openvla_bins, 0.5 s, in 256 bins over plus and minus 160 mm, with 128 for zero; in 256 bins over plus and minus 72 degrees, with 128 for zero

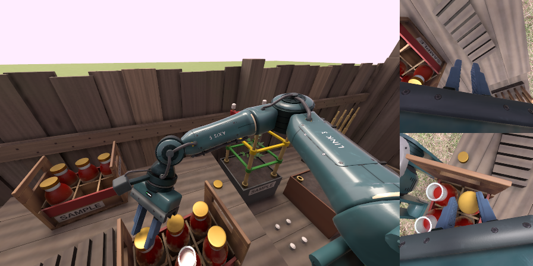R -131 236 310, -31 95 2, -84 -29 47, 37. L -429 181 254, 0 87 50, -34 47 -82, 20. Base. Camera 564, 0 -86 -50

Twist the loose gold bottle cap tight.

130 129 129 158 64 85 45 128 128 128 128 128 128 45 128 128 128
